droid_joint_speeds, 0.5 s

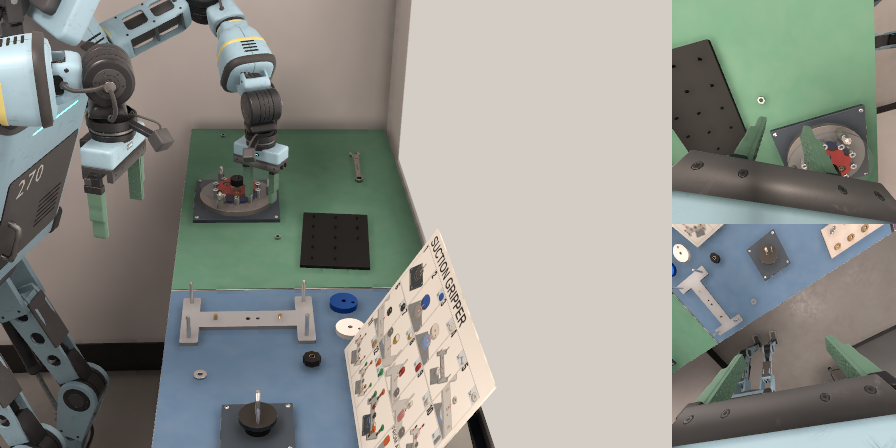R joints -1 136 35 96 132 -91 29, 436 -345 390, 0 0 -100, 0 -100 0, 110. L joints -36 136 36 111 106 -56 -52, 453 289 98, 0 0 -100, -98 22 0, 48. Torso joints 460. Base. Camera 987 -1413 1047, -18 85 -50, 97 23 4

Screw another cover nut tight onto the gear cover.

[0.00, 0.00, 0.00, 0.00, 0.00, 0.00, 0.00, 0.00, -0.46, 0.21, 0.18, -0.44, -0.01, 0.09, 1.13, 0.56, 0.001, 0.000, 0.000, 0.000]
